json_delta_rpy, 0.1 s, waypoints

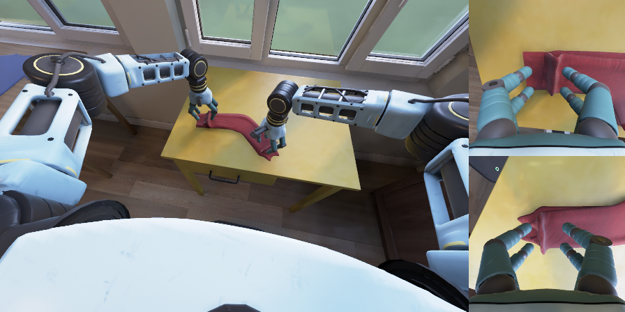R 473 -51 741, 0 0 -100, 73 68 0, 45, tips 19 -30 131, 19 31 131, -19 30 131, -19 -30 131. L 570 227 740, 0 0 -100, 19 -98 0, 44, tips 18 30 131, 19 -30 131, -19 -30 131, -19 30 131. Base. Camera 118 13 1264, 47 9 -88, 19 -98 0

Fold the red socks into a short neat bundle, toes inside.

{"right": {"position": {"x": -2.3, "y": -0.4, "z": -25.8}, "rotation": {"roll": 0.1, "pitch": -0.1, "yaw": -0.2}, "grip": 0.41, "thumb": {"thumb_x": 0.0, "thumb_y": -0.3, "thumb_z": 0.1}, "middle": {"middle_x": 0.0, "middle_y": 0.3, "middle_z": 0.0}, "ring": {"ring_x": 0.0, "ring_y": -0.2, "ring_z": 0.0}}, "left": {"position": {"x": 0.1, "y": -0.2, "z": -25.4}, "rotation": {"roll": 0.1, "pitch": -0.4, "yaw": 0.5}, "grip": 0.40, "thumb": {"thumb_x": 0.0, "thumb_y": 0.4, "thumb_z": -0.1}, "index": {"index_x": 0.0, "index_y": -0.3, "index_z": 0.2}, "middle": {"middle_x": 0.0, "middle_y": -0.1, "middle_z": 0.1}, "ring": {"ring_x": 0.0, "ring_y": 0.5, "ring_z": 0.0}}, "base": {"forward": 0.3, "left": 0.0, "turn_left": 0.0}}
